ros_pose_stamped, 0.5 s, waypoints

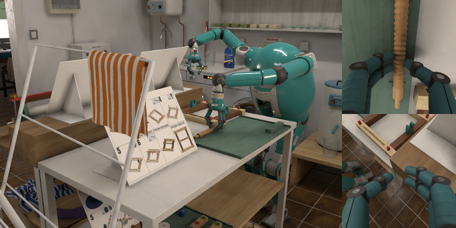R 364 -379 193, 33 57 -75, 87 -50 0, 20, tips 0 -19 145, 12 18 146, -12 18 146. L 693 169 27, 13 3 -99, 24 -97 0, 16, tips 0 17 145, 12 -16 146, -12 -16 146. Base. Camera 1800 1362 577, -55 -78 -29, -82 58 0
right_pose: {position: {x: 0.3638, y: -0.3792, z: 0.1927}, orientation: {x: -0.809, y: -0.470, z: -0.308, w: 0.176}}
right_gripper: {position: 0.0202}
right_thumb: {thumb_x: 0.0000, thumb_y: -0.0193, thumb_z: 0.1453}
right_index: {index_x: 0.0115, index_y: 0.0182, index_z: 0.1465}
right_middle: {middle_x: -0.0115, middle_y: 0.0179, middle_z: 0.1463}
left_pose: {position: {x: 0.6926, y: 0.1692, z: 0.0266}, orientation: {x: -0.990, y: -0.119, z: -0.068, w: 0.008}}
left_gripper: {position: 0.0160}
left_thumb: {thumb_x: 0.0000, thumb_y: 0.0173, thumb_z: 0.1450}
left_index: {index_x: 0.0115, index_y: -0.0157, index_z: 0.1463}
left_middle: {middle_x: -0.0115, middle_y: -0.0157, middle_z: 0.1463}
base: {forward: 0.0000, left: 0.0000, turn_left: 0.000}

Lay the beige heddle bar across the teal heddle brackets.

right_pose: {position: {x: 0.3638, y: -0.3789, z: 0.1926}, orientation: {x: -0.809, y: -0.470, z: -0.307, w: 0.175}}
right_index: {index_x: 0.0115, index_y: 0.0183, index_z: 0.1464}
right_middle: {middle_x: -0.0115, middle_y: 0.0178, middle_z: 0.1463}
left_pose: {position: {x: 0.6932, y: 0.1654, z: 0.0265}, orientation: {x: -0.990, y: -0.119, z: -0.069, w: 0.008}}
left_gripper: {position: 0.0001}
left_thumb: {thumb_x: 0.0000, thumb_y: -0.0127, thumb_z: 0.1283}
left_index: {index_x: 0.0115, index_y: 0.0084, index_z: 0.1352}
left_middle: {middle_x: -0.0115, middle_y: 0.0086, middle_z: 0.1348}
base: {forward: 0.0000, left: 0.0001, turn_left: 0.000}
